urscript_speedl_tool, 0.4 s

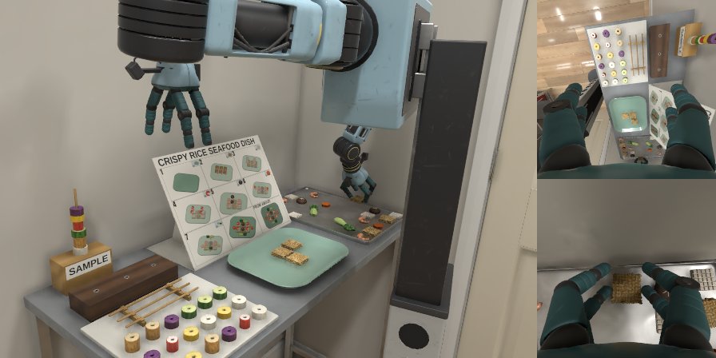R 345 508 1479, 37 83 43, 75 0 -66, 40, tips 19 -28 131, 19 28 131, -19 29 131, -19 -30 131. L -161 170 797, 0 100 0, -70 0 71, 112, tips 19 66 131, 19 -66 131, -19 -66 131, -19 66 131. Base. Camera 560, 1 30 95, 100 -4 0

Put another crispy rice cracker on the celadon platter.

speedl(in_tool([-0.014, 0.005, -0.026, -0.05, 0.00, 0.07]), a=5) # right
rq_move(164) # right
set_thumb([0.000, 0.000, 0.000]) # right
set_index([0.000, 0.000, 0.000]) # right
set_middle([0.000, 0.000, 0.000]) # right
set_ring([0.000, 0.003, 0.001]) # right
speedl(in_tool([-0.001, 0.001, 0.000, 0.00, 0.00, 0.00]), a=5) # left
rq_move(0) # left
set_thumb([0.000, 0.000, 0.000]) # left
set_index([0.000, 0.000, 0.000]) # left
set_middle([0.000, 0.000, 0.000]) # left
set_ring([0.000, 0.000, 0.000]) # left
set_base([0.000, 0.000, 0.000])
